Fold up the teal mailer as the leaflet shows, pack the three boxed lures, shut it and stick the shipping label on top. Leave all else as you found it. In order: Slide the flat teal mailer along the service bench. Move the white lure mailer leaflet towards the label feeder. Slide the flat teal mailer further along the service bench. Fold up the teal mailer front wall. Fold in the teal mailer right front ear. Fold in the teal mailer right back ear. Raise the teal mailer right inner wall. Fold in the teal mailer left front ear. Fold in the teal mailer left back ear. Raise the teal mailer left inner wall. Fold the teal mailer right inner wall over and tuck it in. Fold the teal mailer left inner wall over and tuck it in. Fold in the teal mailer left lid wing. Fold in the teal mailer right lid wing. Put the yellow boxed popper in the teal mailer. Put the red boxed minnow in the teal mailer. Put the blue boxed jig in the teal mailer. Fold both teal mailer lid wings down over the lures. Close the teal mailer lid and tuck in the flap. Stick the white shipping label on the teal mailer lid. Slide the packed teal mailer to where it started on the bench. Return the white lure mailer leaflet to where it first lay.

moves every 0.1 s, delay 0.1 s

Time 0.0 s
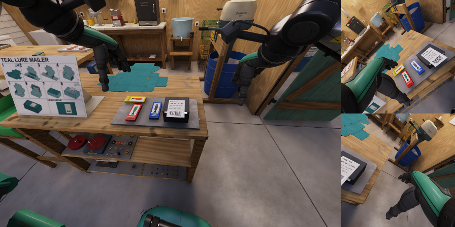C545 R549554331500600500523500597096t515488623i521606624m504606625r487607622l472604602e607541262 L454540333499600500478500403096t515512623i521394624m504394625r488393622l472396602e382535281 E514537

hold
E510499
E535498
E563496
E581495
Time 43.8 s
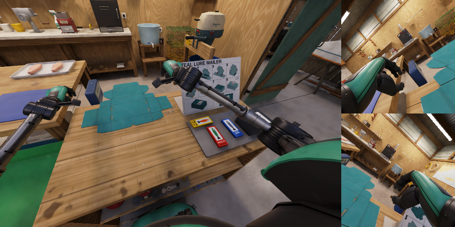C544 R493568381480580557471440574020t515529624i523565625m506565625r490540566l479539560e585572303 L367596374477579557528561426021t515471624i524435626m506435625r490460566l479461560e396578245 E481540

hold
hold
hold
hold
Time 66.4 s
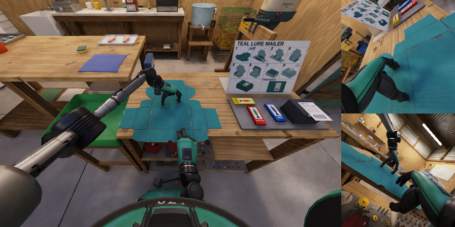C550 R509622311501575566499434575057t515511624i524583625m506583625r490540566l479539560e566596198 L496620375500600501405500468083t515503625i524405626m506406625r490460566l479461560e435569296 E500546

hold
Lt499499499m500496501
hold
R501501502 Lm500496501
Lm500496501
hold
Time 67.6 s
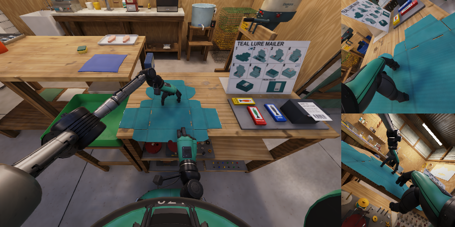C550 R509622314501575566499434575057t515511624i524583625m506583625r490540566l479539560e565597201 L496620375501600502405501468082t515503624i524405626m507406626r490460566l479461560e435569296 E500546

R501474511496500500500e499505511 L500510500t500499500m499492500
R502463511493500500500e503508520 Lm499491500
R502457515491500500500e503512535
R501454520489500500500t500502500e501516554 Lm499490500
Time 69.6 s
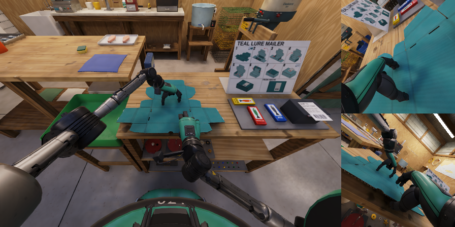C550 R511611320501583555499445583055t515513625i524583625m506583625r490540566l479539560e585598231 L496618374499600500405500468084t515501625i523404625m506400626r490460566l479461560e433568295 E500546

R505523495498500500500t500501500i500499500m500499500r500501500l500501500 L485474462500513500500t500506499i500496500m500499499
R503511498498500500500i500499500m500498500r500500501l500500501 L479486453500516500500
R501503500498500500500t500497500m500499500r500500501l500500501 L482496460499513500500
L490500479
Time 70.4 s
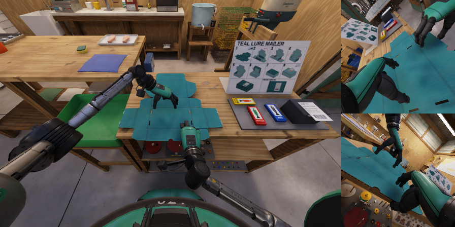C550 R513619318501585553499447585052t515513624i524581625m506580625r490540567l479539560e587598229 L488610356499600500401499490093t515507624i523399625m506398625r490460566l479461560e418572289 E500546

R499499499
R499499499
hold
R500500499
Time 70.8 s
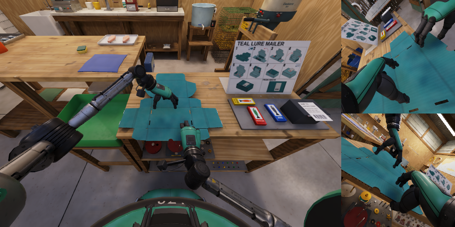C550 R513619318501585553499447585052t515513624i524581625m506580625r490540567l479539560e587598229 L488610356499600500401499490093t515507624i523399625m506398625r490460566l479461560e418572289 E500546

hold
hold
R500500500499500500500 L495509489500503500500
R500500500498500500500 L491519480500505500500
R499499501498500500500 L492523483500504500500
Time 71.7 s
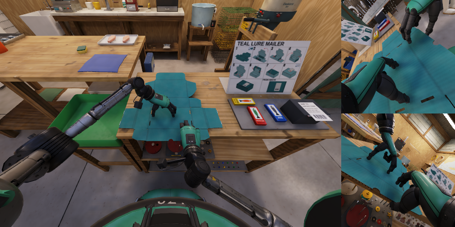C550 R513619318501587549499451587054t515511624i524581625m506580625r490540567l479539560e586598230 L486620350500600501400500495093t515507624i523399625m507399624r490460566l479461560e415577284 E500546

R500484512492500500500 L499508499
R500479520491500500500t500504500 Lm500499501
R500477527491500500500t500507500 Lt500500501
R499479531492500500500t501510500 Lm501499502
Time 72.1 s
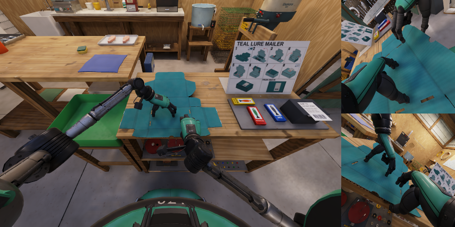C550 R513613324501592539499461592060t513506624i524580625m506580625r490540567l479539560e583600236 L486621350501600501400501495093t515507624i523399625m505399624r490460566l479461560e414577284 E500546

R499485533493500500500t502504500i500497500m500497500
R500494534491501500500t502511500i500496500m500496499r500500499l500500499 Lt501500500m502500502
R501501533488501500500t503524498i499490499m500491498r500500497l500500497e483498535 Lt501501500
R501508532485500500500t504538494i499485498m500486496l501500497e484495534
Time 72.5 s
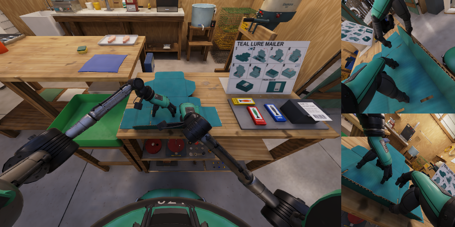C550 R512608336501596527500473596055t514507624i523577625m506577624r490540566l478539559e575601249 L486620350501600502400501494093t514507625i523399625m505398625r490460566l479461560e415577284 E500546

R501513530485500500500t503534494i499488498r500500497l501501497 Lm503501501
R500511523488500500500t500495501i501508501m500508502r500500502l500500502 L499508499t502502500
R500508512t499485503i501511502m500510504r500500502l500500502
R501499496503500500500t499477503i501513502m500512503
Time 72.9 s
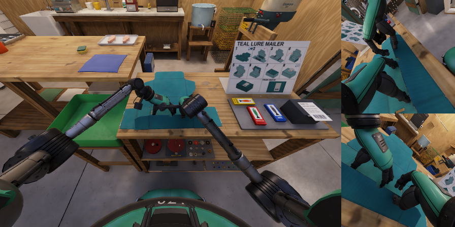C550 R512612345502600508499492600038t515522624i523574625m506574625r490540565l479539559e568599262 L486620350501600502400501494093t515507625i523399625m506399625r490460566l479461560e415577284 E500546

R501490482512501500500t500484500i500506500r500500501l500500501
R501489471514500500500t500489499m500504500
R500494466511500500500t500496500m500501500 Lm502500501
R500502468506500500500t500494499i500506500m500506500 Lt500502499
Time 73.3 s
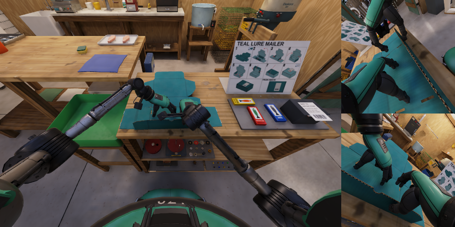C550 R513608335501597524499476597060t515505624i523580625m506580625r490540566l478539559e574601251 L486620350501600502400501494093t516507625i523399625m506399625r490460566l479461560e414577284 E500546

R499507474t501500500
R500506486t500503500 Lt500502499
R500503495t500505500
R500501500
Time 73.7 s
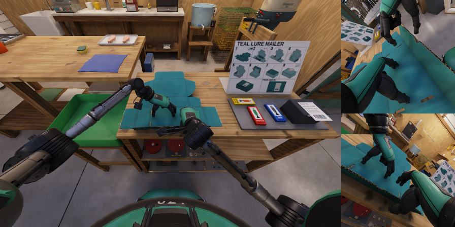C550 R513610328501597526499474597065t515505624i523585625m506585625r490540566l478539559e576601245 L486620350501600502400502494094t515508624i523399625m506399625r490460566l479461560e414577284 E500546

Rt500502500
hold
Lt500501500
R501500502
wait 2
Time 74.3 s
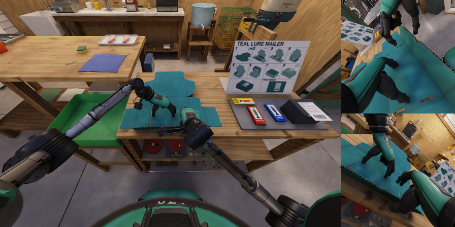C550 R513610328501597526499474597062t515508624i523586625m506586625r490540566l478539559e576601245 L486620350501600502400502494094t515508624i523399625m506399625r490460566l479461560e414577283 E500546

R500501501
hold
Lm503501500
R509502501t500497500i500503500m500503500
R525505503502499500500e526491491
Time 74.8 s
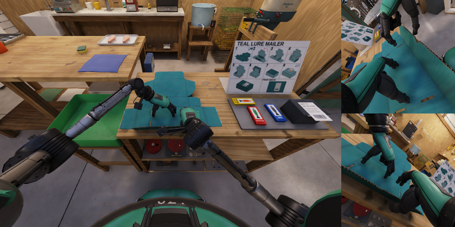C550 R513610328501597526499474597063t515508624i524586625m506586625r490540566l478539559e577601245 L486621350501600502400501494094t515508624i523399625m506399625r490460566l479461560e414577283 E500546

R537508505i500502500m500502500e538486485 Lm502501501
R541510506503499500500e539482482
R541509506503499501500
R541509505502498500500 Lm501501502
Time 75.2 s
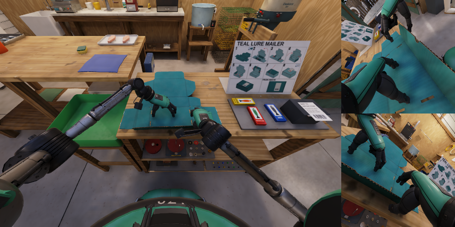C550 R530614331501595530498470595068t515505624i524588625m506588625r490540566l478539559e593594238 L486621350501600502400501494094t515508624i523399625m507399625r490460566l479461560e414577283 E500546

R533506508502499500500t500502500i500498500m500498500
R520501512 Lt499500500
R507495518500499500500t500502500i500499500m500499500
R499491523500496500500t500507500i500497500m500498500r500500499l500500499
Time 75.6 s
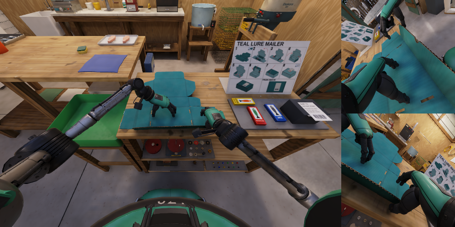C550 R540615336500595531496469595065t515507624i523587625m506587625r490540566l478539559e600589237 L486621350501600502400502494094t515508624i523399625m507399625r490460566l479461560e414577284 E500546

R491491526497494500500t500503500m500498500r499500500l501500500
R484493527492493499500t500506500m500498499 Lt501500500
R476494525489492499500t501514499i500494500m500494499r500500498l500500498
R469496519487491499500t502525497i499489499m500489498r500500497l500500497 Lm501502501
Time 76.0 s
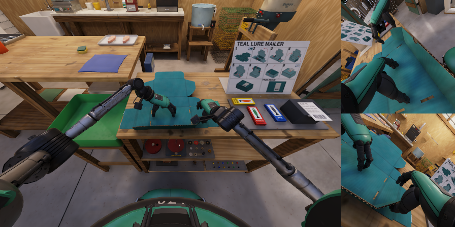C550 R535612345498597524488476596059t515510624i523584625m506584625r490540566l479539559e597589247 L486620350501600502400501494094t515508624i523399625m507399625r490460566l479461560e414577284 E500546

R465498511487493498500t502526495i499488499m500489498
R465501503488496498500t500492501i501502500m500502501r500500502l500500502 Lt500499500
R469504496491499498500t500480503m500506502r500500502l500500502
R476505491t500477503i501506501r500500502 Lt500498500
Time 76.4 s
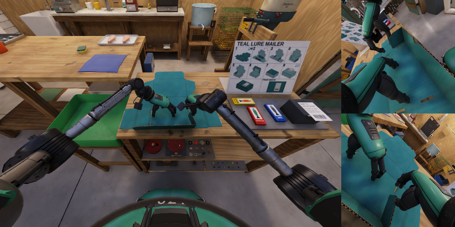C550 R521612347499600506479494598038t515524623i523576625m506577624r490540565l478539558e586591263 L486621350501600502400502494094t515508624i523399625m507399625r490460566l479461560e414577283 E500546

R483504490499500500500t500486500l501500501 Lt500497500
R490504491 Lt501496501
R501500499t501495500
R516496511501500501500t501498500
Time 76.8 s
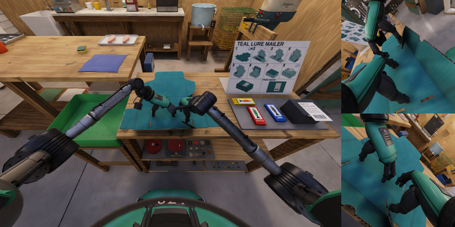C550 R515613343500600504479496598058t514507624i524580626m506580625r490540566l479539559e581592265 L486621350501600502400501494094t515507624i523399625m506398625r490460566l479461560e415577284 E500546

R530494514505500501500t501501500e523492494
R541496508510500502500t501503500
R543495507512497504500t500504500i500495500m500495500
R538492517510490505500t500510500m500490500
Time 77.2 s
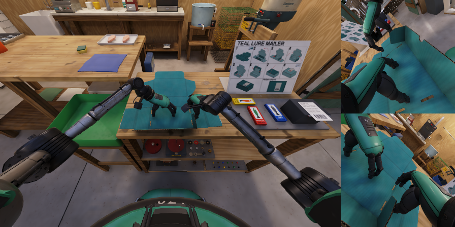C550 R530611348497599516478484596056t515508624i524579626m506579625r490540566l479539559e594588258 L486620350501600502400501494093t515507624i523399625m506398625r490460566l479461560e414577284 E500546

R533490529507485505500t500512500i500494500m500495500 Lm501503501
R531491537506484506500t500512500i500494500m500495500 Lm501503501
R529491540506484506500t500502500i500497500
R527492542507483506500t501512498i499491499m500490498r500501498l500500499
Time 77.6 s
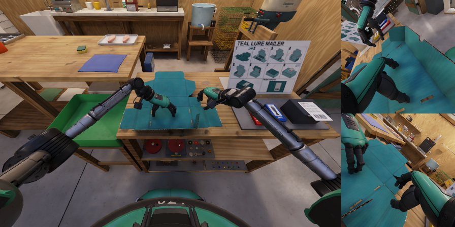C550 R541607360486597522462474589036t515520624i524572626m506572625r490540566l479539559e602582258 L486620350501600501400501494093t515507624i523399625m506398625r490460566l479461560e414577283 E500546

R523495541508484507500t500503500i500498500m500499500r500501500l500500501 Lm501504501
R517500539509485508500t500508499i499496499m500497499l500500499
R509507533510486508500t499498501i500503500m500504501r500500501l500500501
R501514526512488508500
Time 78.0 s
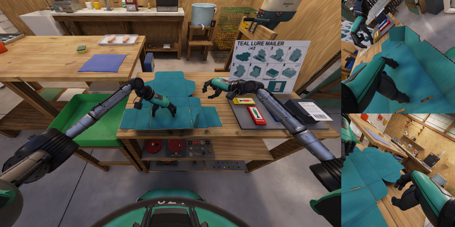C550 R549606376471591528446460574025t515527624i523567625m506567624r490541566l479539559e602576266 L486620350501600502400501494093t515507624i523399625m506398625r490460566l479461560e414577284 E500546

R497515517511492506500
R498509508506497503500
hold
Lm500504502
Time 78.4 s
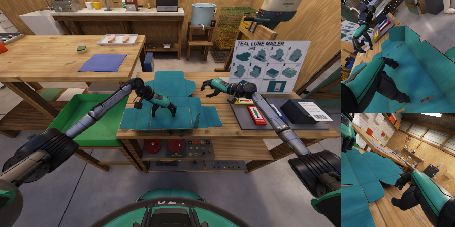C550 R548610382461585535443448563031t515524625i523570625m506570625r490541566l478539560e594581270 L486620350501600501400501495093t515507624i523399625m506398625r490460566l479461560e414577283 E500546

hold
R497508502503498502500
R493521507509495505500
R487526507511495505500
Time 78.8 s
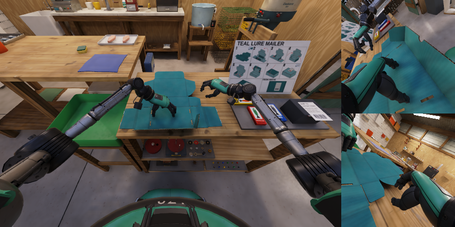C550 R547613384457582538442443558031t515524625i523570625m506570625r490541566l478539560e590584271 L486620350501600502400501495093t515507624i523399625m506398625r490460566l479461560e414577284 E500546

R483519504 Lm501504501
R481509501
R481502499
R484497496
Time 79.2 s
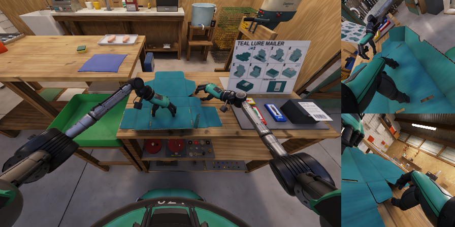C550 R540618384455579542443438554031t515524625i523570625m506570625r490541566l478539560e584587271 L486620350501600501400501495093t515507624i523399625m506398625r490460566l479461560e414577283 E500546

R488490492498500498500
R490483491496500496500
R488477492495500496500t503501499
R482476494494500495500
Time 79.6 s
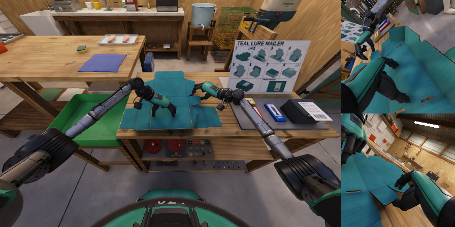C550 R535613381458582539440442556032t512523625i523570625m506570625r490541566l478539560e587586270 L486620350501600501400501495093t515507624i523399625m506399625r490460566l479461560e414577283 E500546

R476478495493500493500t504501500
R471484497492500491500
R467491499492500491500t503501500
R466499501492500492500
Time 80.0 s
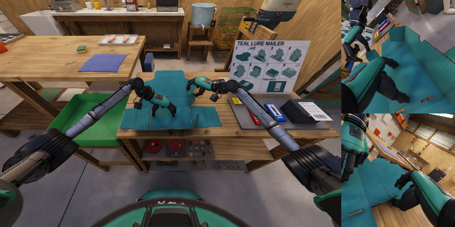C550 R525606379467589531435455561032t515523624i523570625m506570625r490541566l478539560e591581274 L486620350501600502400501495093t515507624i523399625m506399625r490460566l479461560e414577284 E500546

R467506503492500493500
R473510504494500494500
R479512504 Lm501504502
R487511503t501501500
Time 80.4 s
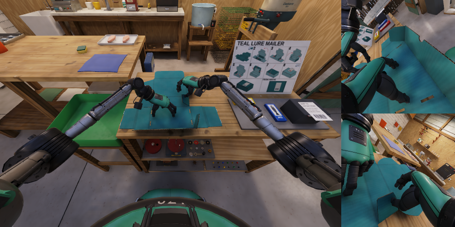C550 R513608380476595522431468565032t516523624i523570625m506570625r490541566l478539560e583578282 L486620350501600501400501495093t515507624i523399625m506399625r490460566l479461560e414577283 E500546

R493509502
R504499500501500501500t500501500
R519487497502500502500
R535483497504500505500t499501501e527496485 Lm501505501
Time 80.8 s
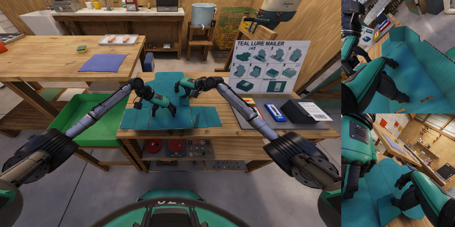C550 R512609380475594523431467564031t517524624i523570625m506570625r490541566l478539560e581579282 L486620350502600502400502495093t515507624i523399625m506398626r490460566l479461560e415577283 E500546

R545490498507500508500
R543491493507504507500t499493500i500506500m500506500
R531481482504511502500t499487499i500512500m500512500 Lm501505501
R520476470502516499500t499485499i500514500m500514500 Lt500496501
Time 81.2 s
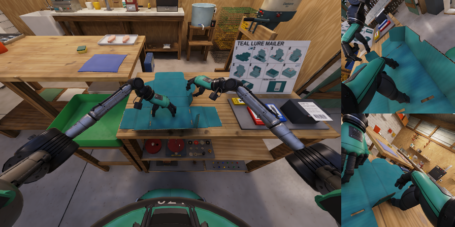C550 R530602376470590533439456566043t515518624i523576625m506576625r490541566l478539560e596578271 L486620350501600501400501495093t515507624i523399625m507399625r490460566l479461560e414577283 E500546

R516482460503519499500t500490500 Lm501504501
R518492455505519500500 L498503498
R521498453506518501500e512514440 L499495499e498494504
R524503453506518503500e502518434 L502486507499498502500t501496501i500501500m501506500
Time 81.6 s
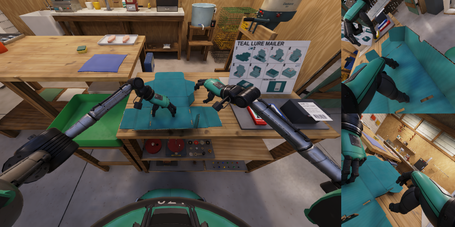C550 R538597358481587546458451576062t515508624i523585625m506586625r490541566l478539560e606581250 L486620350500600501400500495089t515504625i523399625m507401626r490460566l479461560e414576284 E500546

R527507453506518503500e491519428 L506478522500493501500t500500501m500502500
R530512455507519503500e479520424 L513479535500488500500t500499500i500502500
R532517459507519503500e466519421 L518485544500485500500t500501499i500502500
R527518469505515502500 L517493537500487501500m499499499
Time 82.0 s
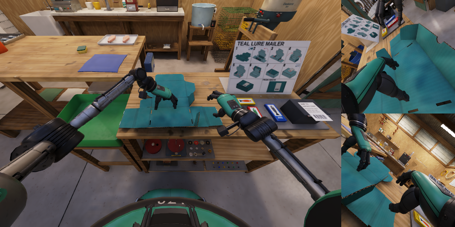C550 R549600342488581557478442579062t515508624i523585625m506586625r490541566l478539560e602586227 L489613360500600500402500483086t515503625i523401625m507403626r490460566l479461560e418572289 E500546

R515511485 L509497519
R505504496501503500500 L502500505501498500500
hold
R500501500
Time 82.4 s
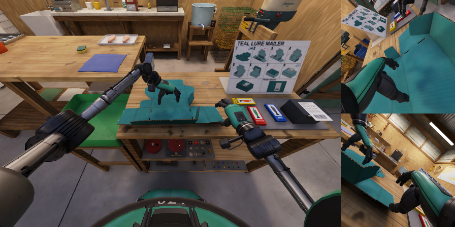C550 R554603336493579561487439578062t515508624i523585625m506586625r490541566l478539560e593590210 L492611367499600500403499474087t515504624i523402625m506402625r490460566l479461560e426569293 E500546

hold
R506509494502503500500 L503503507500497500500t500497500i500503500m500502500
R517523484505510502500 L507508521500493500500t500492501i500505501m500504500r500500498l500500499
R519526480505512502500 L508512524500492500500t500498500i500502500m500502500r499500500l501500500
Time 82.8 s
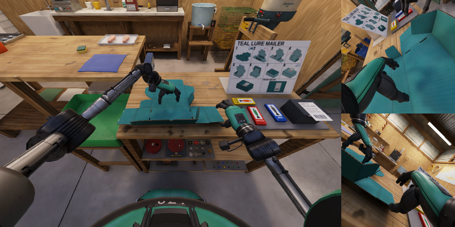C550 R556605335495578563490437577062t515508624i523585625m506586625r490541566l478539560e591590208 L493612370500600500404500471084t515502624i523404625m506403625r490460566l479461560e426569294 E500546

R511516488503507501500 L505515516t500501500i500499500r500500501
L502517507r500500501l500500501
L501516503m500499500
R500502507 L501514500
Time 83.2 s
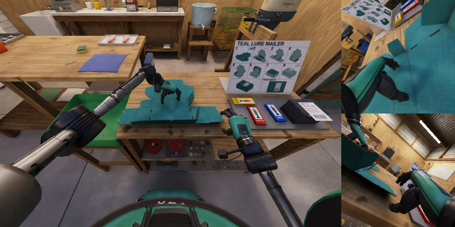C550 R560611331499575566497434575062t515508624i523585625m506586625r490541566l478539560e578592198 L495619376500600500406500466082t515502625i523404625m506405625r490460566l479461560e435567296 E500546

R499506518 L500510499
R499508527 L499510499
R499506532
R499495529 Lm501498501
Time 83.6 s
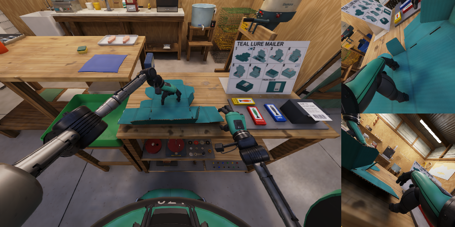C550 R560614339499575566498434575062t515508624i523585625m506586625r490541566l478539560e578596205 L495620377500600501406500466083t515503624i523404625m506406624r490460566l478461560e436568297 E500546

R499478523498500500500 Lm501497502
R498465520497500500500 Lm500496502
R495461522496500500500
R490462525495500500500 Lt500499500m500496501
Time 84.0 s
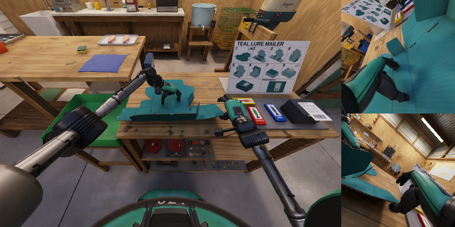C550 R559604349499577564498436577063t515507624i523585625m506586625r490541566l478539560e583598218 L495620377500600502406501466083t515503624i523404625m506406625r490460566l478461560e436568296 E500546

R483463525495500500500 Lm500495501
R475465521495500500500
R467467516494500500500t501501500 Lm500494501
R460472511494500500500e482502547
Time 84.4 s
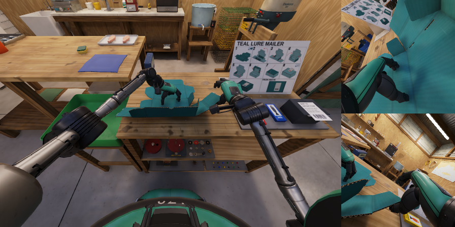C550 R551589357500581558498442581063t514507624i523585625m506586625r490541566l478539560e585599237 L495620377500600502406501466083t515503624i523404625m506406625r490460566l478461560e435568296 E500546

R454478507494500500500t502501500e476501543 Lm500493501
R453486503494500500500t502501500 Lt500498500
R453493500494500500500
R459499499495500500500t502501500 Lm500493501
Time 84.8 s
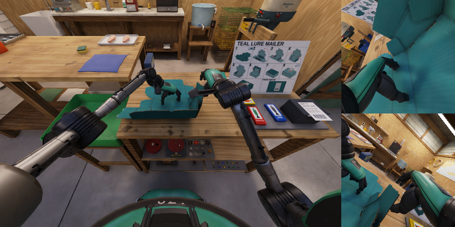C550 R533581359500586551498449586062t514508624i523585625m506586625r490541566l478539560e575599255 L495620377500600502406501466083t515503624i523404625m507406625r490460566l478461560e435568296 E500546

R468502499496500500500 Lm500492501
R491502500499500500500
R523501501502500500500
R546504501505500501500
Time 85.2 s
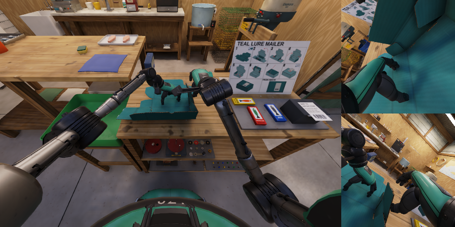C550 R524581358500588548497452588062t515508624i523585625m506586625r490541566l478539560e567600260 L495620377501600502406501466083t515502624i523404625m507405626r490460566l478461560e436568296 E500546

R554510499506500501500 Lm499492500
R551518496506500500500 Lt500499501
R547525494506500500500
R538526490505500500500t499500500
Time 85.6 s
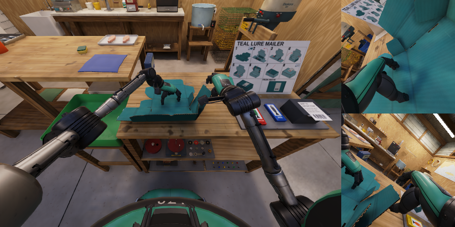C550 R545585356500583555497445583062t516509624i523585625m506586625r490541566l478539560e580599247 L495620377500600502406501466085t515503624i523404625m506402625r490460566l478461560e435568296 E500546

R527522485503500500500
R515514486502500500500 Lt500499500i500501500m500497500
R507507493 Lt500495500i500503500m500502500r500500499l500500499
Lt500491501i500505501m500505500r500500497l501500497
